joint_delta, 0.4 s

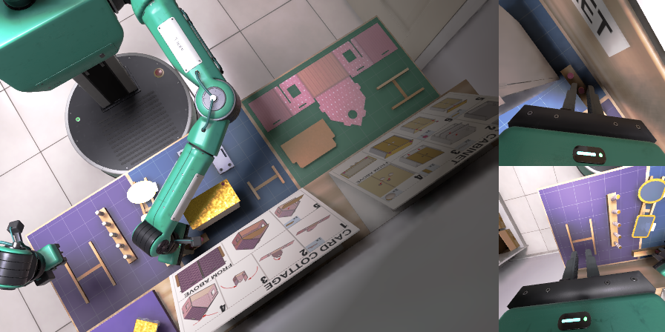R joints 108 52 -101 101 -79 91 48, 585 -293 196, -1 0 -100, 0 100 0, 15. L joints 88 4 -101 67 -107 85 -69, 713 -2 37, 24 24 -94, 71 -70 1, 20. Torso joints 565. Base. Camera 821 137 1288, -17 10 -98, 53 85 0

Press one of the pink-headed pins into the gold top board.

L500501499500500500500480 B500500500
